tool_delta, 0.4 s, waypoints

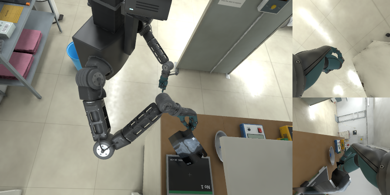R 349 838 238, 36 70 -61, 90 -10 42, 0, tips 15 42 124, 20 54 125, 3 51 125, -13 48 122. L 324 1267 651, -15 47 -87, -6 -88 -46, 0, tips 33 -78 94, 28 -110 121, 6 -40 64, -10 -37 59. Base. Camera 1910, 13 90 42, 99 -15 0

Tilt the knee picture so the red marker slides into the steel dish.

R500500500500500500500t499518493i500487495m501495497r501498498 L500500500t499500500i500500500m500500500r500500500 B488528373
